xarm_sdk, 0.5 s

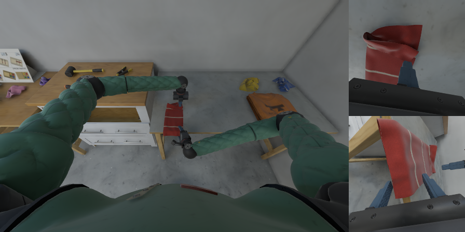R 560 -40 795, 86 25 -45, 47 0 88, 71. L 768 -47 862, -3 0 -100, 0 -100 0, 0. Base. Head 0 53. Camera 140 -2 1553, 60 0 -80, 0 -100 0
right.set_servo_cartesian([559.7, -40.5, 794.5, 117.0, -7.0, 103.0])
right.set_gripper_position(549)
left.set_servo_cartesian([768.3, -47.2, 862.2, -179.9, 1.9, 0.1])
left.set_gripper_position(0)
base.move(0.0, 0.0, 0.0)
head.move(0.0, 52.7)

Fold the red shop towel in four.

right.set_servo_cartesian([545.9, -40.7, 805.3, 119.8, -7.7, 102.7])
right.set_gripper_position(279)
left.set_servo_cartesian([767.1, -47.0, 862.1, -179.9, 1.9, 0.2])
head.move(-0.1, 52.6)
